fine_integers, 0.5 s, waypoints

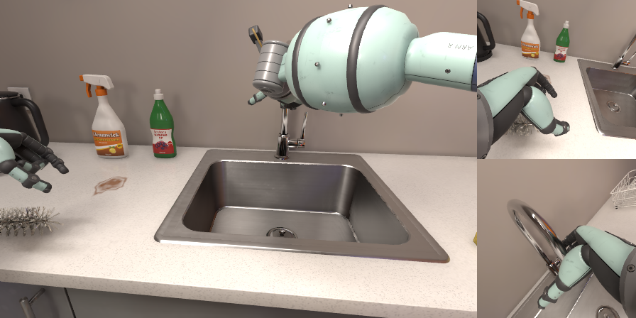R 786 -10 1137, 77 39 -50, 46 -89 1, 72, tips 15 -12 123, 15 105 124, 6 45 75, -10 41 66. L 506 370 1047, 20 -64 -74, -95 -32 2, 36, tips 15 -11 124, 15 -82 125, 6 -43 74, -10 -40 66. Camera 139 10 1243, 92 10 -38, 11 -99 0
78555,-958,113658,-24627,-6052,-14295,7205,1509,-1215,12303,1535,10506,12393,599,4473,7541,-986,4055,6551,50579,36974,104735,21041,-15063,7955,3626,1529,-1139,12423,1491,-8185,12550,623,-4345,7441,-999,-4009,6599

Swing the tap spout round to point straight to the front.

77176,-3758,114811,-24624,-6022,-14233,7113,1515,-1175,12319,1543,10484,12398,662,4427,7493,-988,4054,6560,50598,36958,104737,21043,-15063,7952,3629,1527,-1150,12425,1490,-8173,12551,626,-4351,7380,-999,-4035,6522
